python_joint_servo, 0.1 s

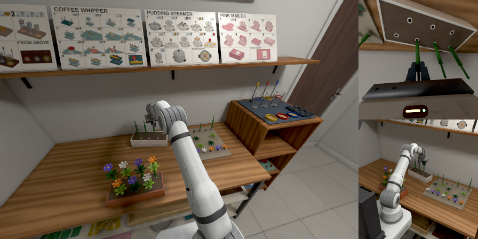R joints -13 52 64 -4 34 7, 839 173 185, 49 7 -87, -15 99 0, 11. Torso joints 536. Base. Camera 10 131 765, 81 -18 -56, -21 -98 0
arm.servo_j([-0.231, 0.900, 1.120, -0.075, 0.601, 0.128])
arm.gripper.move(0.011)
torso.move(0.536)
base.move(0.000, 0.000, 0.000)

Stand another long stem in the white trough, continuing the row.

arm.servo_j([-0.231, 0.905, 1.124, -0.076, 0.591, 0.130])
arm.gripper.move(0.000)
